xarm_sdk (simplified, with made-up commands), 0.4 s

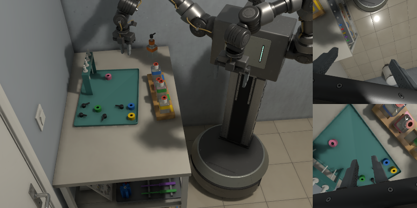R 302 -595 256, 0 1 -100, -6 100 1, 29. L 457 23 411, 0 0 -100, 0 100 0, 110. Base. Camera 1473 262 1289, -61 -36 -71, -47 88 -4
right.set_servo_cartesian([302.4, -594.8, 256.3, 179.7, 0.2, -176.6])
right.set_gripper_position(224)
left.set_servo_cartesian([456.7, 22.5, 411.2, 180.0, 0.0, -180.0])
left.set_gripper_position(850)
base.move(0.0, 0.0, 0.0)

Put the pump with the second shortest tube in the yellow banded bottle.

right.set_servo_cartesian([349.9, -704.8, 254.4, 180.2, 0.0, -173.8])
left.set_servo_cartesian([457.0, 22.9, 411.1, 180.0, 0.0, -180.0])
base.move(-0.1, 0.0, 0.0)
